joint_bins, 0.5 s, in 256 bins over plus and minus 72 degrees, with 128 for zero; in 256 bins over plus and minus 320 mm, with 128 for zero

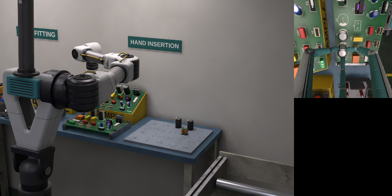R joints 95 -2 -89 70 89 -91 -77, 638 156 883, 0 1 -100, -86 50 0, 23, tips 0 -19 199, 13 8 199, -17 10 199. Torso joints 281. Base. Camera -1133 -1052 1604, 85 43 -30, 46 -89 0

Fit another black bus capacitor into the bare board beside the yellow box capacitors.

127 130 128 131 127 129 122 12 128 128 128 128 128 128 128 128 128 128 128 128 128
